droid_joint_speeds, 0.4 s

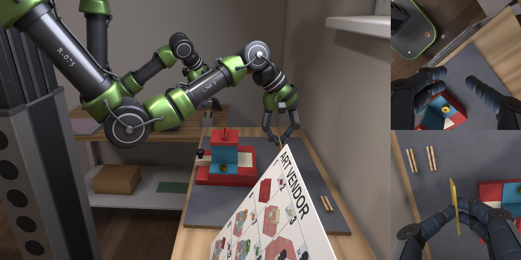R joints -27 23 93 -19 -77 -154, 611 11 172, 5 0 -100, -100 1 -5, 0, tips 0 -7 144, 12 7 146, -12 7 146. L joints 13 -17 140 -20 -88 -153, 358 320 174, 0 -1 -100, 71 71 -1, 26, tips 0 22 146, 12 -21 147, -12 -21 147. Torso joints 730. Base. Camera 481 -717 506, -13 91 -39, 99 12 -5

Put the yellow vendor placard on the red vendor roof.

[-0.44, -0.04, 0.43, -0.16, -0.63, 0.23, 1.00, 0.000, 0.000, 0.000, 0.000, 0.000, 0.000, 0.000, 0.000, 0.000, 0.00, 0.00, 0.00, 0.00, 0.00, 0.00, 0.79, 0.000, 0.000, 0.000, 0.000, 0.000, 0.000, 0.000, 0.000, 0.000, 0.000, 0.000, 0.000, 0.000]
